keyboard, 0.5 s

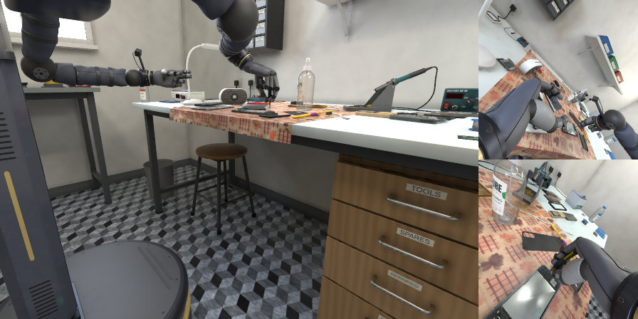R 105 41 885, 19 98 3, 92 -17 -36, 4, tips 16 37 125, 24 57 126, 6 53 125, -10 42 59, -21 40 54. L -230 -49 1072, 85 0 -53, -53 0 -85, 35, tips 15 -22 124, 24 -72 125, 6 -72 125, -10 -40 66, -22 -39 59. Base. Camera 856, 0 29 96, 100 0 0

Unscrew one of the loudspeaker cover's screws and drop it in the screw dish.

R> x4 thumb 0 -2 0 index 0 1 0 middle 1 1 0 ring 0 -1 3 little 0 -1 2 L> x1
